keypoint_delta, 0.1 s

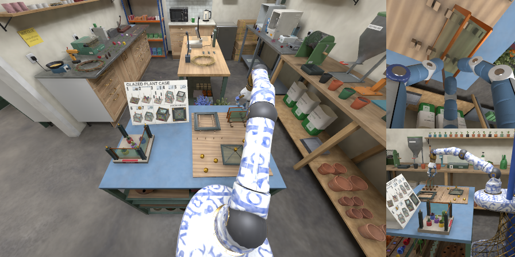R 329 547 682, -1 99 16, -4 -16 99, 22, tips 0 -19 146, 17 9 146, -16 9 147. Base. Head 0 49. Camera 1605, 0 75 66, 100 0 0

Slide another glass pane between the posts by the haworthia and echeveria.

R503510501500499507501500498t500500500i499499500m500500500 B500500500 E499500
